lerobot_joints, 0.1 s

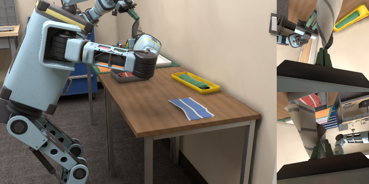R joints 105 31 -79 108 -66 26 -35, 464 94 1034, -1 97 -24, -100 -1 0, 14. L joints 118 52 -55 118 -83 69 -172, 493 122 1174, 42 -67 -61, 87 49 6, 2. Torso joints 387. Base. Camera -32 -1584 1381, 28 90 -34, 95 -30 -1
{"right_j1.pos": 104.7, "right_j2.pos": 30.7, "right_j3.pos": -79.2, "right_j4.pos": 108.2, "right_j5.pos": -65.7, "right_j6.pos": 25.7, "right_j7.pos": -35.1, "right_grip.pos": 13, "left_j1.pos": 118.2, "left_j2.pos": 51.5, "left_j3.pos": -54.6, "left_j4.pos": 117.6, "left_j5.pos": -83.2, "left_j6.pos": 69.5, "left_j7.pos": -172.4, "left_grip.pos": 2, "t1.pos": 387.4, "forward.pos": 0.0, "left.pos": 0.0, "turn_left.pos": 0.0}

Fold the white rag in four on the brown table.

{"right_j1.pos": 104.7, "right_j2.pos": 30.7, "right_j3.pos": -79.2, "right_j4.pos": 108.1, "right_j5.pos": -65.7, "right_j6.pos": 25.7, "right_j7.pos": -35.1, "right_grip.pos": 13, "left_j1.pos": 118.2, "left_j2.pos": 51.5, "left_j3.pos": -54.5, "left_j4.pos": 117.6, "left_j5.pos": -83.1, "left_j6.pos": 69.5, "left_j7.pos": -172.5, "left_grip.pos": 0, "t1.pos": 387.4, "forward.pos": 0.0, "left.pos": 0.1, "turn_left.pos": 0.0}
